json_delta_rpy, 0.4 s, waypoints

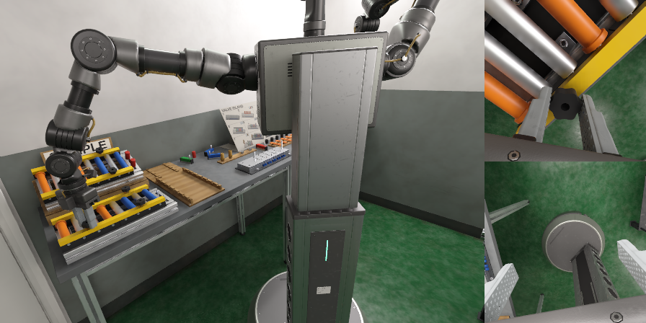R 318 -284 423, 0 0 -100, -62 -78 0, 110. L -131 739 96, 0 0 -100, -30 -95 0, 31. Base. Camera -768 235 525, 93 1 -38, -2 -100 -7

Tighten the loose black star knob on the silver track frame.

{"right": {"position": {"x": -0.2, "y": -0.3, "z": -0.1}}, "left": {"position": {"x": -0.3, "y": 0.3, "z": 0.2}, "rotation": {"roll": 0.0, "pitch": 0.0, "yaw": -29.2}, "grip": 0.00}, "base": {"forward": -0.1, "left": 0.0, "turn_left": 0.0}}
